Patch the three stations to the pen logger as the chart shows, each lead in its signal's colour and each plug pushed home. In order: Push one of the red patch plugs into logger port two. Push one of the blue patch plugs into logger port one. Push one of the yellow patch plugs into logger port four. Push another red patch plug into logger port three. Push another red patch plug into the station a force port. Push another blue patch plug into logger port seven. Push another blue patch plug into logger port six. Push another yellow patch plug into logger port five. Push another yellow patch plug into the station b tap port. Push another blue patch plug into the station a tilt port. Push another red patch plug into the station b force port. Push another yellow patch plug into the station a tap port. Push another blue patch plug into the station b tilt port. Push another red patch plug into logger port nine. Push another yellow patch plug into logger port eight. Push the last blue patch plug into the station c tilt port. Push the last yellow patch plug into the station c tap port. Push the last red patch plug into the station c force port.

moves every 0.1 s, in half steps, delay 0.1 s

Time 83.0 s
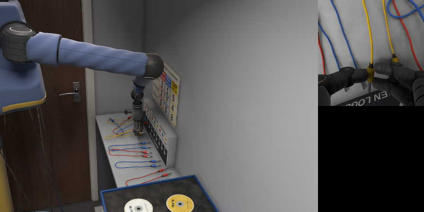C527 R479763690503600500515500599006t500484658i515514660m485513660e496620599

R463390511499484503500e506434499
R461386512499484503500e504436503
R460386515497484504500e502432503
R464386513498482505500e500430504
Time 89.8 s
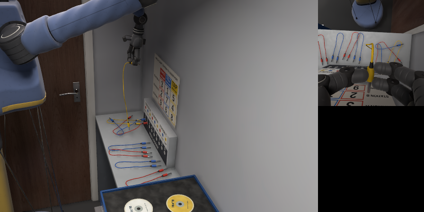C527 R470658697487599496470500595006t500484658i515514660m485512660e485544594

hold
hold
hold
hold
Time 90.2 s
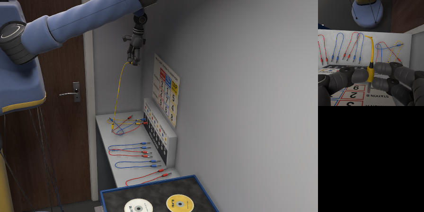C527 R470658697487599496470500595006t500484658i515514660m485512660e485544594

hold
hold
hold
hold
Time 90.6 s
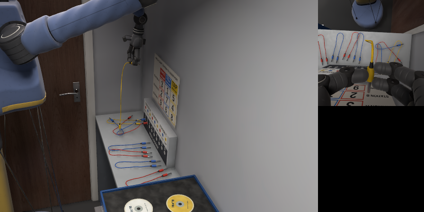C527 R470658697487599496470500595006t500484658i515514660m485512660e485544594

hold
hold
hold
hold
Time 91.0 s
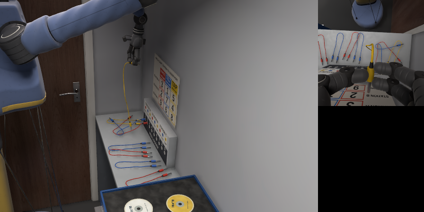C527 R470658697487599496470500595006t500484658i515514660m485512660e485544594

hold
hold
hold
hold
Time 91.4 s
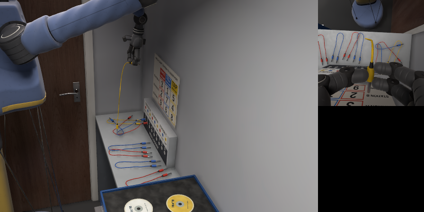C527 R470658697487599496470500595006t500484658i515514660m485512660e485544594

hold
hold
hold
hold
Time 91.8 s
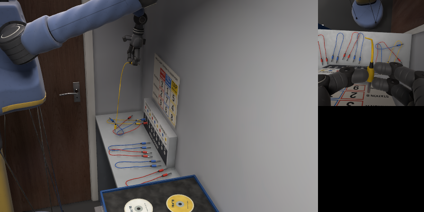C527 R470658697487599496470500595006t500484658i515514660m485512660e485544594

hold
hold
hold
hold
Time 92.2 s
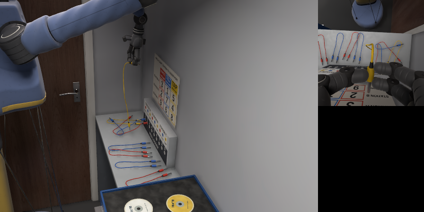C527 R470658697487599496470500595006t500484658i515514660m485512660e485544594

hold
hold
hold
hold
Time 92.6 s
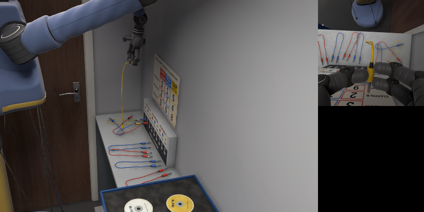C527 R470658697487599496470500595006t500484658i515514660m485512660e485544594

hold
hold
hold
hold
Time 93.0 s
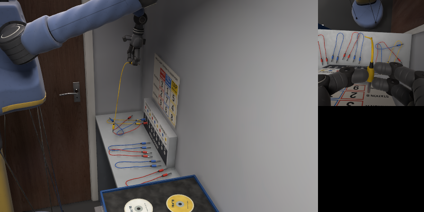C527 R470658697487599496470500595006t500484658i515514660m485512660e485544594

hold
hold
hold
hold
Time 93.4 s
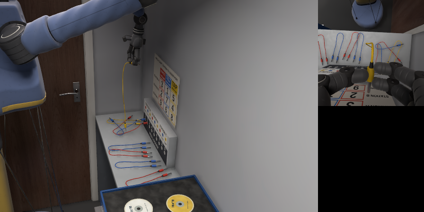C527 R470658697487599496470500595006t500484658i515514660m485512660e485544594

hold
hold
hold
hold
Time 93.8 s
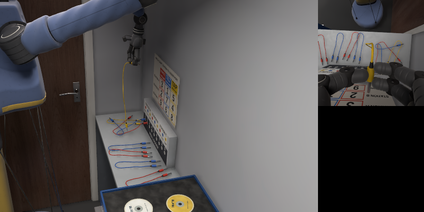C527 R470658697487599496470500595006t500484658i515514660m485512660e485544594

hold
hold
hold
hold
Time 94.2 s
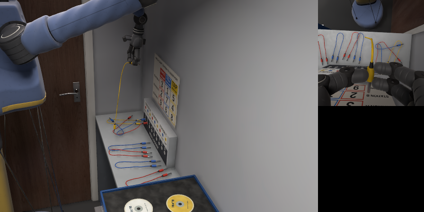C527 R470658697487599496470500595006t500484658i515514660m485512660e485544594

hold
hold
hold
hold
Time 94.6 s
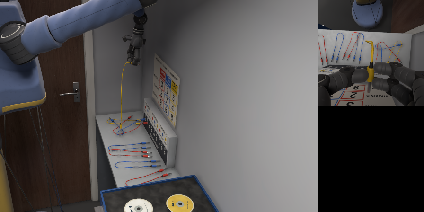C527 R470658697487599496470500595006t500484658i515514660m485512660e485544594

hold
hold
hold
hold
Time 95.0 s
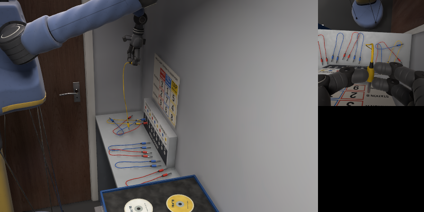C527 R470658697487599496470500595006t500484658i515514660m485512660e485544594

hold
Rt500508495m500493497
hold
hold
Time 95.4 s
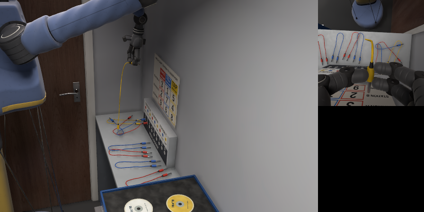C527 R470658697487599496470500595006t500484658i515514660m485512660e485544594

hold
hold
hold
R486496519e490486524
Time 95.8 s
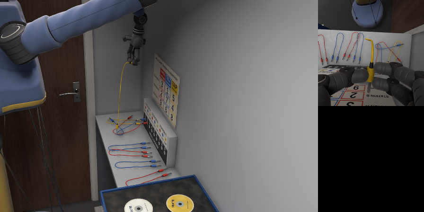C527 R470658697487599496470500595006t500485658i515514660m485513660e485544594

R476496536e480470543
R471496543500498500500e484480545
R470498542e493498541
R472498541
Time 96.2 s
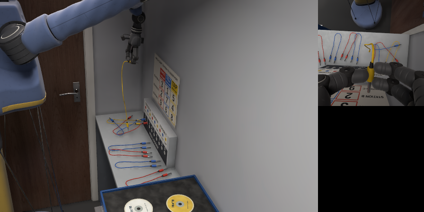C527 R466658704486599495470501595006t500485658i515514660m485513660e481539603

R471496543
R465498556
R453498572e483506573
R447496582e478504581
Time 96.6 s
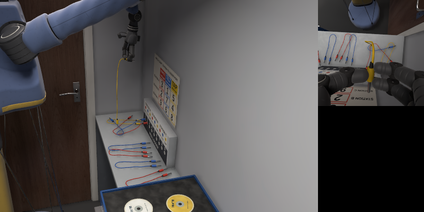C527 R458658717486599495470500595006t500485658i515514660m485512660e479540616

R447496582e478506576
R458500564
R468504545
R475508537
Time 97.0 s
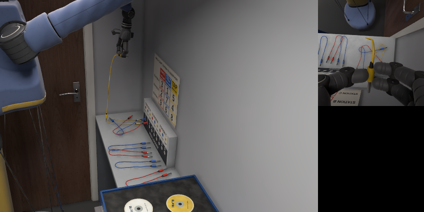C527 R449658731486599495470501595006t500485658i515514660m485512660e475541630

R475516537
R474522540
R473528538
R481540524501500497500e496524530
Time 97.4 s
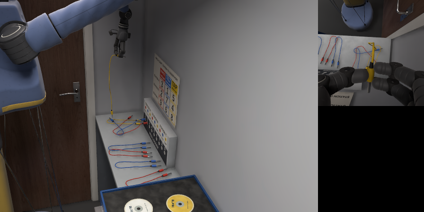C527 R444663740486599495470500595006t500485658i515514660m485512660e473545639

R492552502503498496500e505526513
R508560477503498496500
R522564461503500496500
R531568449502500495500e538552465
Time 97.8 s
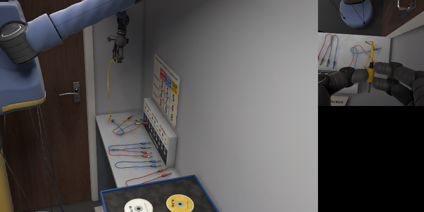C527 R445677736489599496469500595006t500485658i515514660m485512660e476552638

R535566444502500495500e540552457
R538568440502500495500e537546455
R538568440502498495500e532540455
R535572439502498495500e529540457
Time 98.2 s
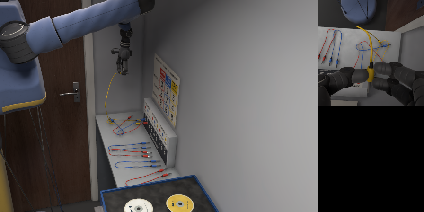C527 R453690725492600497469500595006t500485658i515514660m485512660e484561628

R536576437502500492500
R536578437502500492500
R538578436502498492500
R539580435501498493500e523544455
